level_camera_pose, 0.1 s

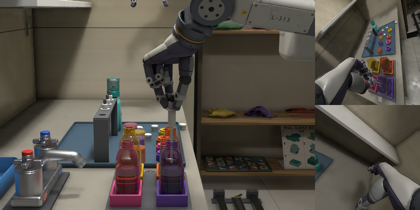R -28 -16 1771, 0 100 0, -99 0 17, 96, tips 15 -12 123, 21 106 124, 4 106 125, -13 107 122, -28 104 102. L 28 175 923, -3 100 1, 61 3 -79, 7, tips 16 -34 124, 23 -57 125, 6 -56 124, -10 -43 56, -22 -42 51. Base. Camera 377, 0 19 98, 100 0 0
R493496693500600500401500517096t500500500i500500500m500500500r500500500l500500500 L507544481497600501561503421007t500500500i500500500m500500500r500500500l500500500 B500500500

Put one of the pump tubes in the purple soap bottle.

L507550481497600501561503421000t501491497i499505498m500504498l501501501
